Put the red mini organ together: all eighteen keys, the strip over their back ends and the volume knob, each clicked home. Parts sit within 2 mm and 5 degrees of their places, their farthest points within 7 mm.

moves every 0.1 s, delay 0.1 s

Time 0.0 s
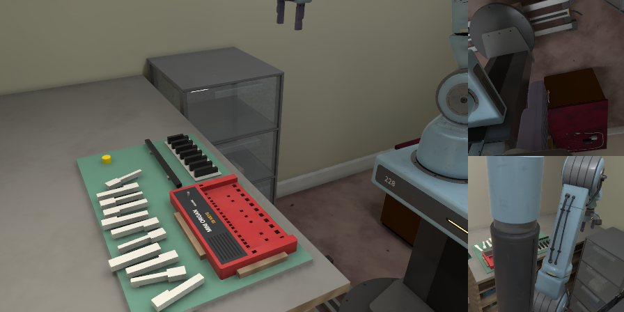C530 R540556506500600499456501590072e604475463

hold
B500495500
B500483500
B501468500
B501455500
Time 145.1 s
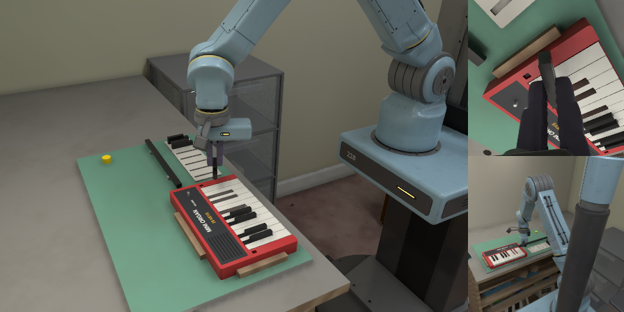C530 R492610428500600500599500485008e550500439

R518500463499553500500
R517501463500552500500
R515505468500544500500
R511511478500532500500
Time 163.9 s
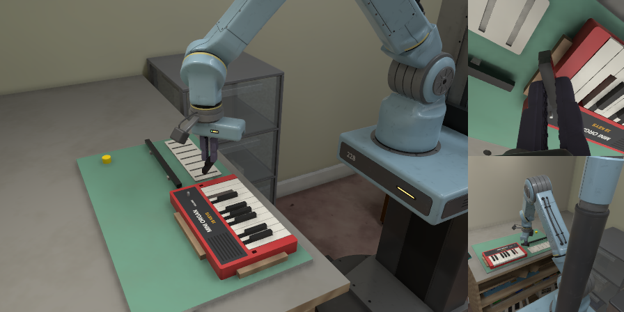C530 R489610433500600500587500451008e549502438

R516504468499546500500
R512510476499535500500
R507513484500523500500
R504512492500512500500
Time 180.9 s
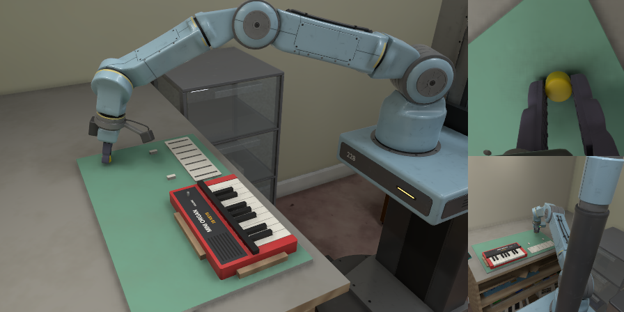C530 R424623461476597497491501600020e512545473

R505483496
R514482489
R523483481
R532487474
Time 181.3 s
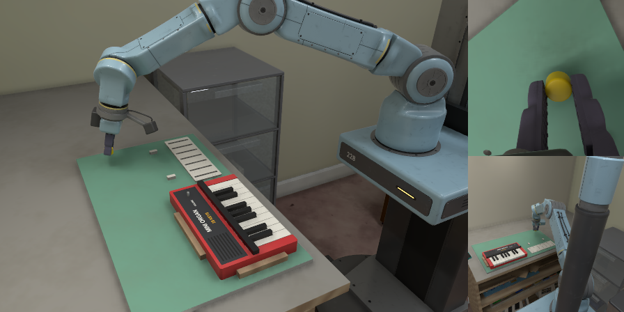C530 R430616456476597497491501600020e516534471

R538493470
R541497467
R540499467
R540500467e518476484
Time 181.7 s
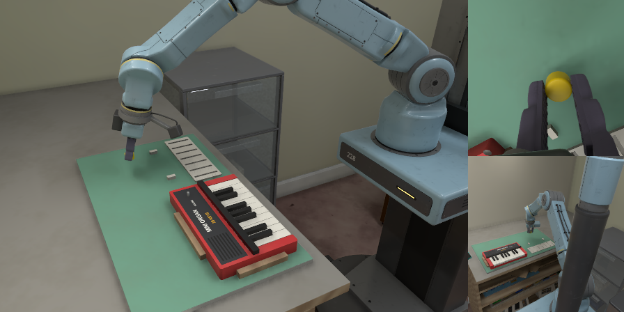C530 R447614442476597497491501600020e525519463

R541499467e518478483
R541500466e519480478
R541500465e520482475
R538500469e520485477
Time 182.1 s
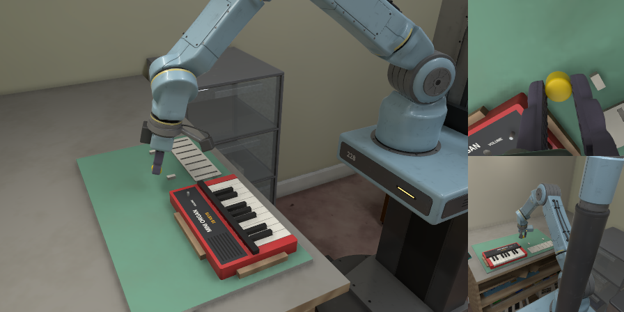C530 R465614427476597498491500600020e533510454

R535499471e519487478
R527500477e515491483
R520501484e510494487
R511503491e505498492
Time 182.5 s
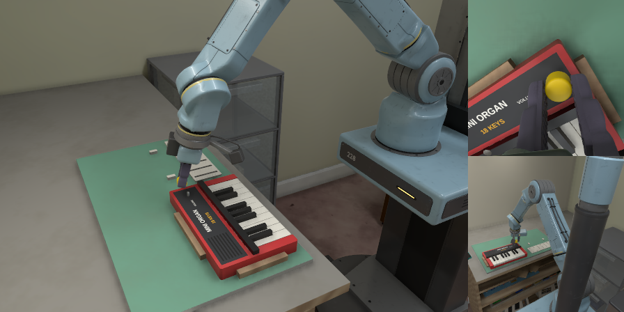C530 R477614417476597498491500600020e540506446

R505505495e501501495
Re499502498
hold
hold
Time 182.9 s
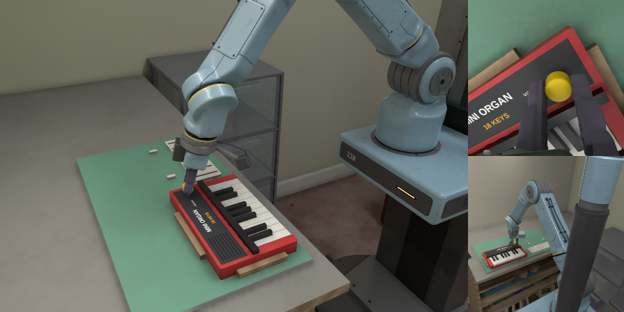C530 R478615416476597498491500600020e540506445

R500501500499499500500
R500503500
R500505501
R500507500
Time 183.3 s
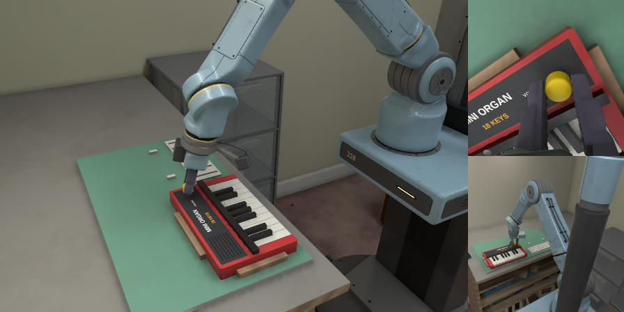C530 R478616416476597496490501600020e540506446

R500506500
R500505500
hold
hold
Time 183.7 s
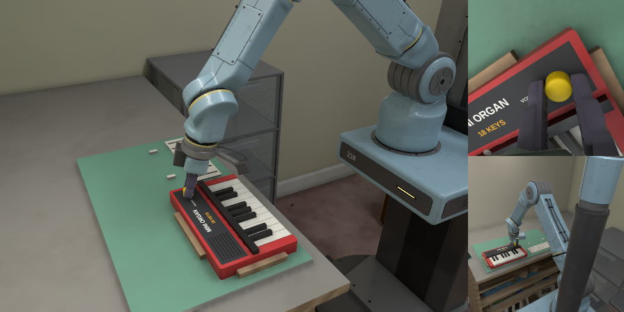C530 R478618416476597497490501600020e539508445

hold
R500500500500500499510
R500500500500500499507
hold
hold
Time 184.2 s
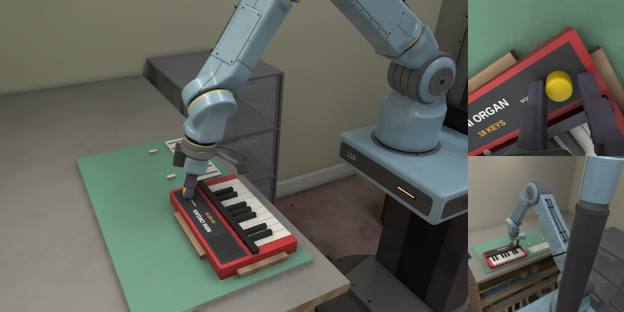C530 R478618416477597497490501600027e538508445

R500497500
R500493499
R500491499
R500492500
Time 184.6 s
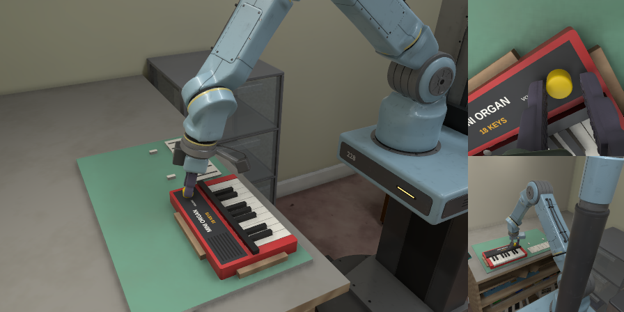C530 R479616415477597497490501600027e539507446

R499494501
R499495502
R499497505502501495500e498502502
R500500510505501485500e489511503
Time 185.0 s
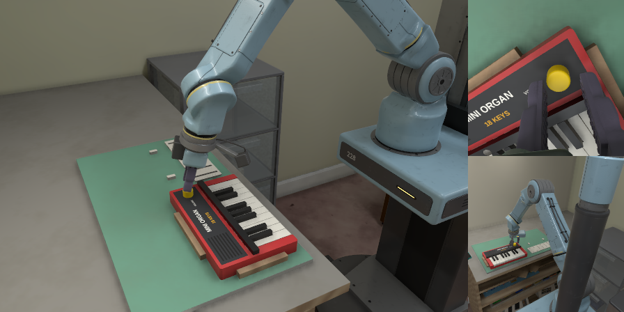C530 R478614416478597497490501600027e540506447

R499503512505501479500e481519506
R500506507503500485500
R501507501
R501508498500500499500
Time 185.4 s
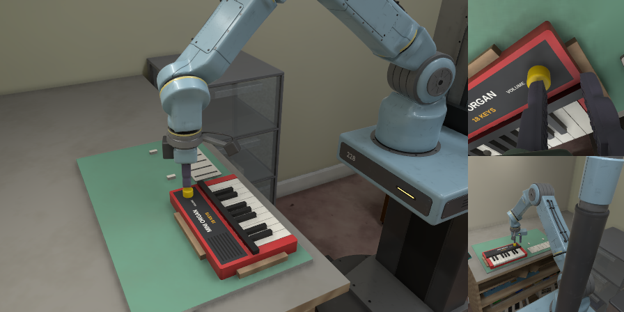C530 R478616420500600503491497600027e534512448

R500509500
R500510500
R499513501
hold
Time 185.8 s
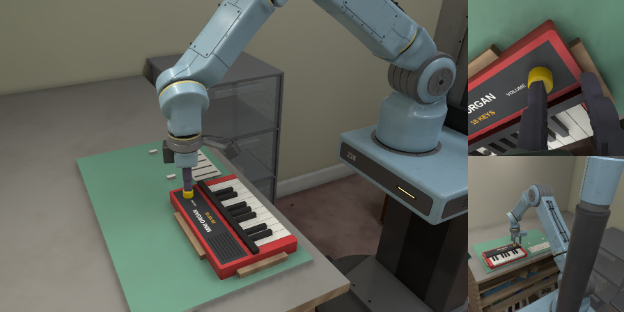C530 R478616419500600502491498600027e533513448

hold
R501498501501500500513
R503483503501500500528
R510469506
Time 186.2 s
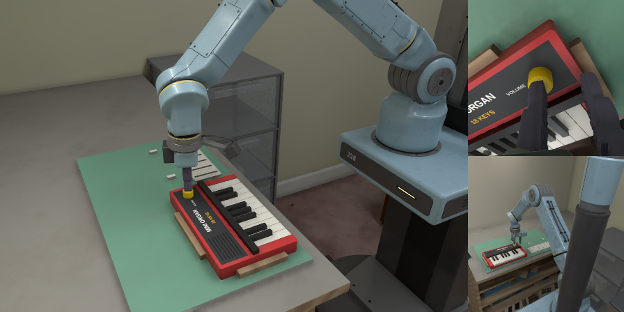C530 R479616419501600502491498600031e535511449

R517463509500500500535
R525465513499500500500
R531465516498500500500
R535465517
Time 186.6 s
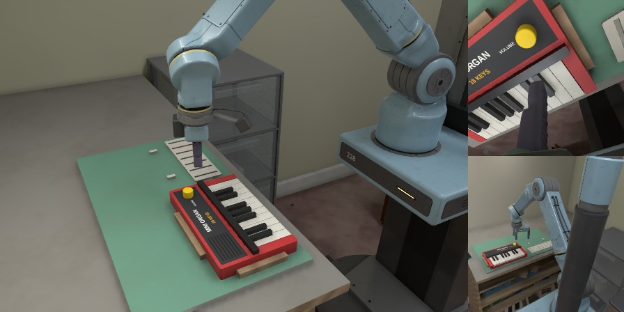C530 R487600424500600501491499600071e547497455

R533471516499500499500
R529478514499500499500
R523484512
R513492507
